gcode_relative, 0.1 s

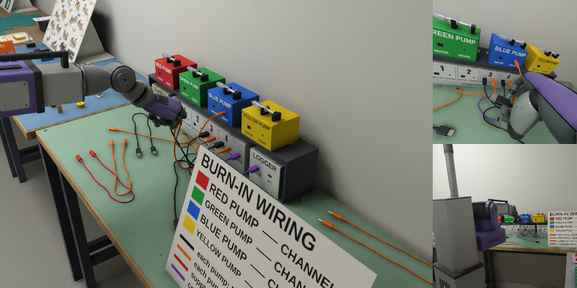R 673 286 946, 5 29 -96, 100 -8 3, 0, tips 17 35 104, 19 59 104, 7 33 70, -8 28 63, -17 31 56. Base. Camera 596 -807 1530, 16 84 -51, 98 -20 -1

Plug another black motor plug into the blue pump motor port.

G91 G1 X3.5 Y1.5 Z3.9 A0.8 B0.1 C-4.1 S0.5
